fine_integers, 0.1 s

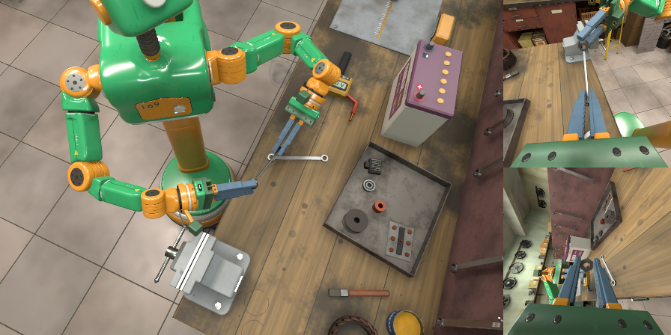R 367 179 173, -7 97 -22, 13 -21 -97, 24. L 266 278 145, 55 -59 -60, -70 -71 5, 6. Camera 636 104 964, -37 10 -92, 19 98 4
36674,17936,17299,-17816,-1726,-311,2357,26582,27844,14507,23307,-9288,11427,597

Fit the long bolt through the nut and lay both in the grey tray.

36476,18070,17263,-17815,-1728,-312,1,26580,27839,14509,23306,-9286,11429,31
